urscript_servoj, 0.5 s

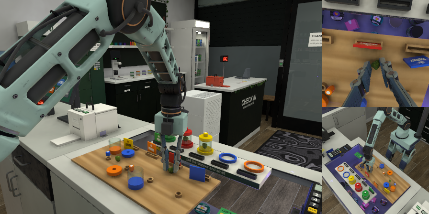R joints 11 43 28 89 -23 54 2, 574 78 40, 0 0 -100, 37 -93 0, 23. Torso joints 432. Base. Camera 53 -353 420, 72 65 -25, 67 -74 -1
servoj([0.1862, 0.7462, 0.4812, 1.5522, -0.3948, 0.9453, 0.0420])
rq_move(213)
set_torso([0.432])
set_base([0.000, 0.000, 0.0000])

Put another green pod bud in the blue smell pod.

servoj([0.1980, 0.6557, 0.4993, 1.6101, -0.3586, 0.9714, 0.0586])
rq_move(214)
